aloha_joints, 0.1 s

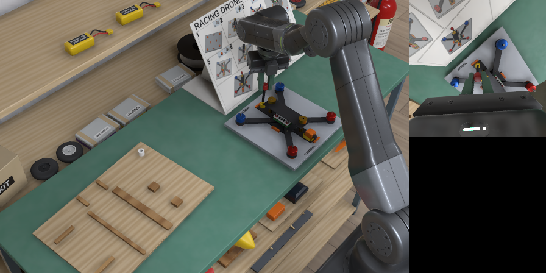R joints 18 52 63 0 66 16, 623 -254 964, 0 0 -100, -57 -82 0, 16. Torso joints 497. Base. Camera -73 733 2004, 47 -50 -73, -72 -70 1
[0.317, 0.901, 1.095, -0.003, 1.148, 0.285, 0.15, 0.497, 0.000, 0.000, 0.000]

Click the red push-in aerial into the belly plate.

[0.316, 0.901, 1.109, -0.007, 1.127, 0.287, 0.00, 0.497, 0.000, 0.000, 0.000]
